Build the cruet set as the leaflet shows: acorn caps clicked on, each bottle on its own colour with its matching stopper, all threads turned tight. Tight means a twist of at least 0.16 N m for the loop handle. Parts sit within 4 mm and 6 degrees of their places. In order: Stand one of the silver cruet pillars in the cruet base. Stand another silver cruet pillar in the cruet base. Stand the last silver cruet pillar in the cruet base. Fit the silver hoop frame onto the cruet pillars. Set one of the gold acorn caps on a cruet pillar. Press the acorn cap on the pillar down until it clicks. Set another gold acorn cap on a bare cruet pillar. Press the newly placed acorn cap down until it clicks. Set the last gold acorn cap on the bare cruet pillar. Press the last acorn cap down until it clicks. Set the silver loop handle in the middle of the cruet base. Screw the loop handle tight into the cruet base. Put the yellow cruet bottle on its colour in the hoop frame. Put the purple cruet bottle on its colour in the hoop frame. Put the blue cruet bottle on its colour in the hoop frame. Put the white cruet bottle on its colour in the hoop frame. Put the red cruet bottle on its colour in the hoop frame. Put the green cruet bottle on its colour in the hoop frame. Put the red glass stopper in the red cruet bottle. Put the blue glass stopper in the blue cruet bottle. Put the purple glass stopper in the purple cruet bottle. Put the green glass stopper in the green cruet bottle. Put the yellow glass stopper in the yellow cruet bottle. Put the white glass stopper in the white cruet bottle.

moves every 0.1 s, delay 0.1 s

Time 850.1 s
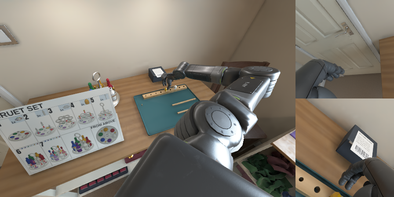C547 R536635406500600500465500594032t515523624i524570625m507570625r490541566l479539559e594558328 L356535269500600500581500442096t515512623i521394624m504394625r487393622l472396602e385541199 E446546

R499509499
hold
hold
R500499499
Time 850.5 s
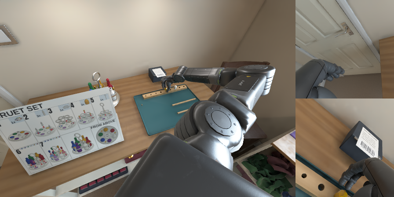C547 R536639406500600500464500593032t515523624i524570625m507570625r490541566l479539559e593558329 L356535269500600500581500442096t515512623i521394624m504394625r487393622l472396602e385541199 E446546

Rt500503500i500497500m500498500
Rt500505500i500495500m500496500
Rt500505500m500496500
Rt500504500i500495500m500496500
Rt500504500i500495500m500496500
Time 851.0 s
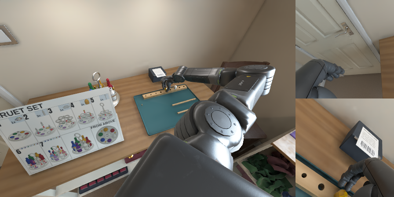C547 R536639406500600500464500593023t515528624i524566625m507567625r490541566l479539559e593558329 L356535269500600500581500442096t515512623i521394624m504394625r487393622l472396602e385541198 E446546

Rt500504500i500495500m500496500
Rt500504500i500495500m500496500
Rt500499500i499495500m500495500
Rt500502500i499499500m499500500
